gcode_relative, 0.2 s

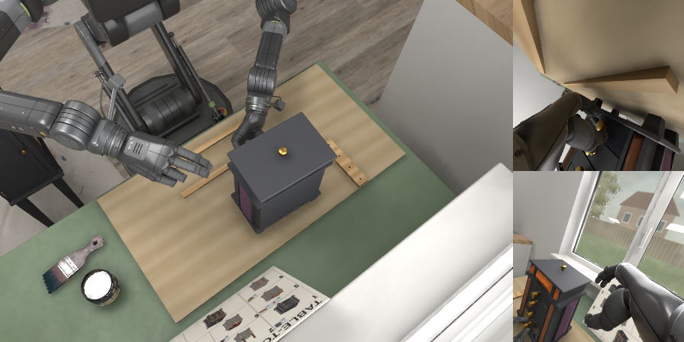R 619 -190 1088, 35 50 -79, 79 29 53, 60, tips 15 9 125, 24 84 125, 7 84 126, -10 40 66, -22 39 59. L 608 -10 848, 96 -27 2, 21 79 58, 16, tips 15 -31 124, 24 -61 126, 6 -62 125, -10 -40 66, -21 -39 59. Base. Camera 1002 -327 1887, -34 26 -90, 59 80 1

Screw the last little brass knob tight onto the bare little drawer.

T1 G91 G1 X0.0 Y0.0 Z0.0 A0.0 B0.0 C0.0 S60.3
T2 G91 G1 X0.0 Y0.0 Z0.0 A0.0 B0.0 C0.0 S0.0
T2 M100 (index) 0.4 1.7 -0.3
